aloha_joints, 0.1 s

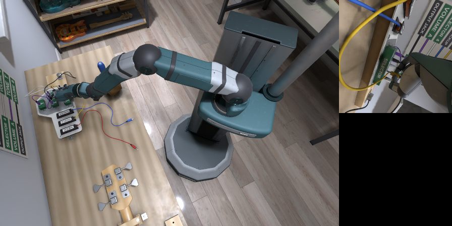R joints 76 66 74 -37 -75, 222 -785 877, -39 -85 -34, 90 -43 6, 0, tips 17 36 105, 19 55 108, 6 45 62. Torso joints 620. Base. Camera 521 -112 1712, -41 -12 -90, -36 93 3
[1.331, 1.153, 1.299, -0.639, -1.309, 0.00, 0.017, 0.036, 0.105, 0.019, 0.055, 0.108, 0.006, 0.045, 0.062, 0.620, 0.000, 0.000, 0.000]

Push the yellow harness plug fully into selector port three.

[1.332, 1.152, 1.295, -0.621, -1.300, 0.00, 0.020, 0.054, 0.095, 0.023, 0.037, 0.096, 0.006, 0.045, 0.062, 0.620, 0.000, 0.000, 0.000]
